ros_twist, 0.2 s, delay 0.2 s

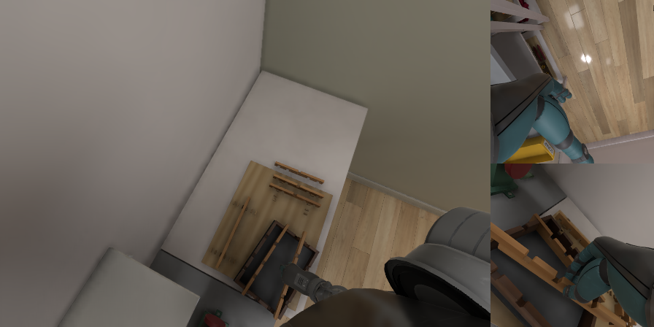R 58 -123 114, 8 -18 -98, 85 52 -2, 6, tips 15 35 125, 23 56 125, 6 56 125, -10 42 58. L -337 129 158, -62 72 -32, -32 13 94, 96, tips 15 12 123, 21 -106 124, 4 -106 125, -13 -107 122. Base. Head -35 69. Camera 206 -32 969, 30 -21 -93, -57 -82 0

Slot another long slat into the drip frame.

right_twist: {linear: {x: -0.019, y: -0.005, z: -0.046}, angular: {x: -0.04, y: 0.01, z: -0.29}}
right_gripper: {position: 0.000}
right_thumb: {thumb_x: 0.000, thumb_y: 0.000, thumb_z: 0.000}
right_index: {index_x: 0.000, index_y: 0.000, index_z: 0.000}
right_middle: {middle_x: 0.000, middle_y: 0.000, middle_z: 0.000}
right_ring: {ring_x: 0.000, ring_y: 0.000, ring_z: 0.000}
left_twist: {linear: {x: 0.000, y: 0.000, z: 0.000}, angular: {x: 0.00, y: 0.00, z: 0.00}}
left_gripper: {position: 0.096}
left_thumb: {thumb_x: 0.000, thumb_y: 0.000, thumb_z: 0.000}
left_index: {index_x: 0.000, index_y: 0.000, index_z: 0.000}
left_middle: {middle_x: 0.000, middle_y: 0.000, middle_z: 0.000}
left_ring: {ring_x: 0.000, ring_y: 0.000, ring_z: 0.000}
cmd_vel: {linear: {x: 0.000, y: 0.000}, angular: {z: 0.00}}
head: {pan: 0.00, tilt: 0.00}
